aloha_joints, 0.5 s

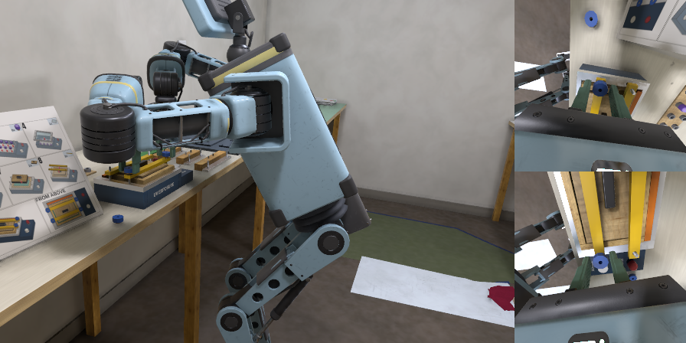R joints 137 14 -100 121 -79 77 25, 343 -5 909, 0 -1 -100, 99 -17 0, 33. L joints 114 47 -78 130 91 -98 -26, 392 180 910, 0 -1 -100, 95 -30 1, 33. Torso joints 362. Base. Camera 0 1232 1250, 4 -95 -29, -100 -6 6
[1.989, 0.828, -1.356, 2.260, 1.595, -1.713, -0.453, 0.30, 2.388, 0.237, -1.745, 2.112, -1.378, 1.349, 0.430, 0.30, 0.362, 0.000, 0.000, 0.000]

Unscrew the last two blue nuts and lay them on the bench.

[1.983, 0.827, -1.349, 2.258, 1.594, -1.718, -1.578, 0.30, 2.473, 0.222, -1.820, 2.114, -1.331, 1.261, 1.538, 0.30, 0.361, 0.000, 0.000, 0.000]
